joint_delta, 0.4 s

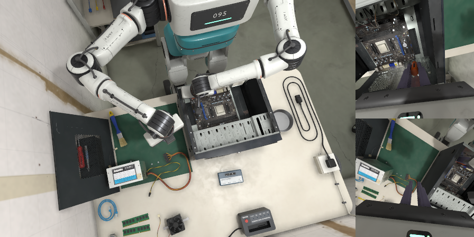R joints 103 52 -95 95 98 -94 24, 485 -281 983, 0 0 -100, -34 94 0, 16. L joints 95 -9 -106 86 -72 73 83, 306 -115 855, -19 0 -98, -11 -99 2, 20. Torso joints 347. Base. Camera 609 -260 1802, -22 5 -97, 25 97 -1

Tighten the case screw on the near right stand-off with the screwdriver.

R500500500500500500501500 L507515498531494492515480 B500500500
